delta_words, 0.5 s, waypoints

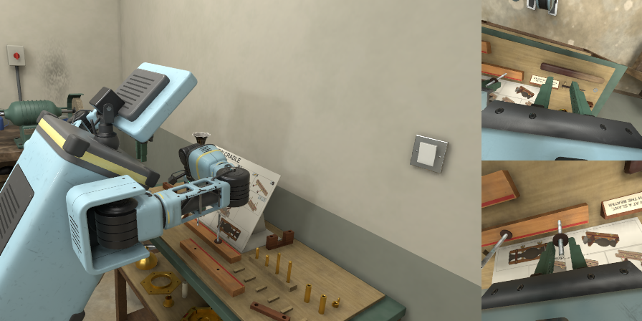R -112 589 1268, 17 98 13, -60 0 80, 26. L -357 448 1368, 1 100 -1, -62 1 79, 32. Base. Camera 1487, 2 30 95, 100 -7 0

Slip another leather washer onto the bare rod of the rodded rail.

R down 45 tipaway 0 close 3 L right 0 B500500500
